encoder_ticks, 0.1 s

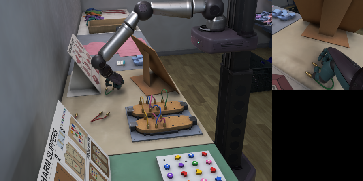R joints 9 89 27 48 -53 83 -152, 592 -90 19, 20 -42 -88, -98 -12 -17, 12, tips 17 28 106, 18 66 107, 6 44 74, -10 40 66, -21 39 60. Torso joints 826. Base. Camera 629 1441 689, -10 -90 -42, -99 13 -4
2154,3066,2360,2593,1450,2989,318,12,17,28,106,18,66,107,6,44,74,-10,40,66,-21,39,60,826,0,0,2048

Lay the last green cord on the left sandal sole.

2151,3098,2354,2561,1447,2978,308,13,18,28,106,18,66,107,6,44,74,-10,40,65,-21,39,60,826,0,0,2048
